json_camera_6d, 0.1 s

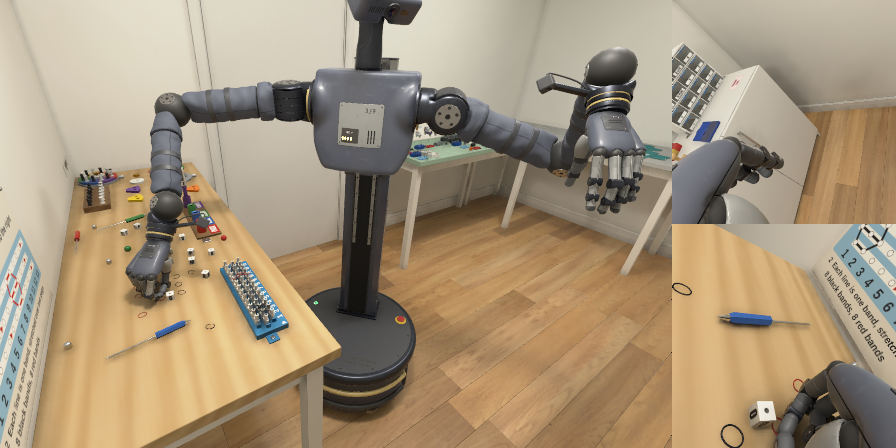R -421 177 785, -4 91 40, -12 40 -91, 0, tips 18 41 106, 19 52 107, 7 44 66, -10 41 59, -21 40 53. L 442 -58 587, -3 88 47, 25 -44 86, 96, tips 15 12 123, 21 -106 124, 4 -106 125, -13 -107 122, -28 -104 102. Base. Camera 530, 3 -88 -47
{"right": {"position": [-0.421, 0.177, 0.785], "rotation": [0.992, 0.086, -0.096, -0.122, 0.397, -0.909], "gripper": 0.000, "thumb": [0.018, 0.041, 0.106], "index": [0.019, 0.052, 0.107], "middle": [0.007, 0.044, 0.066], "ring": [-0.010, 0.041, 0.059], "little": [-0.021, 0.040, 0.053]}, "left": {"position": [0.442, -0.058, 0.587], "rotation": [-0.967, -0.141, 0.211, 0.252, -0.444, 0.860], "gripper": 0.096, "thumb": [0.015, 0.012, 0.123], "index": [0.021, -0.106, 0.124], "middle": [0.004, -0.106, 0.125], "ring": [-0.013, -0.107, 0.122], "little": [-0.028, -0.104, 0.102]}, "base": [0.000, 0.000, 0.000]}

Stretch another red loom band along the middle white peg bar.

{"right": {"position": [-0.419, 0.167, 0.780], "rotation": [0.992, 0.086, -0.096, -0.122, 0.396, -0.910], "gripper": 0.001, "thumb": [0.018, 0.044, 0.104], "index": [0.019, 0.049, 0.106], "middle": [0.007, 0.044, 0.067], "ring": [-0.011, 0.042, 0.058], "little": [-0.021, 0.040, 0.053]}, "left": {"position": [0.442, -0.058, 0.587], "rotation": [-0.967, -0.142, 0.211, 0.252, -0.444, 0.860], "gripper": 0.096, "thumb": [0.015, 0.012, 0.123], "index": [0.021, -0.106, 0.124], "middle": [0.004, -0.106, 0.125], "ring": [-0.013, -0.107, 0.122], "little": [-0.028, -0.104, 0.102]}, "base": [0.000, 0.000, 0.000]}
